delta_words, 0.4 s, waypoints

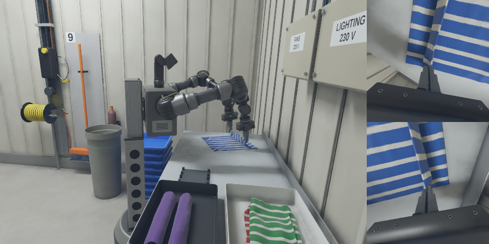R 421 492 1465, 15 99 4, 97 -15 21, 3. L 366 493 1715, 14 99 3, -97 15 -21, 2. Base. Camera 558, 0 25 97, 100 -1 0

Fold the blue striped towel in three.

R left 13 down 22 near 3 tipleft 2 open 2 L left 12 down 22 near 3 tipnear 1 tipleft 2 close 2 B500500500
